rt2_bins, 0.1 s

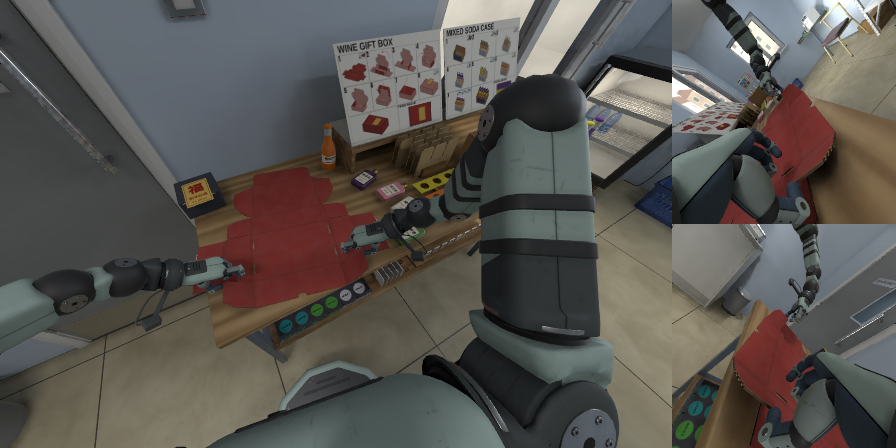R 407 -162 843, 7 24 -97, 21 94 25, 24, tips 13 15 89, 13 67 91, 5 37 62, -9 34 55. L 416 164 842, 6 -25 -97, -18 95 -25, 23, tips 14 -16 89, 13 -67 91, 5 -37 63, -8 -33 55. Base. Camera 122 -20 1369, 59 -17 -78, -28 -96 0

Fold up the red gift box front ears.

0 127 123 128 131 127 128 175 128 127 128 128 128 128 128 128 128 128 128 128 127 133 128 125 127 128 177 128 129 128 128 128 128 128 128 128 128 128 128 128 128 128
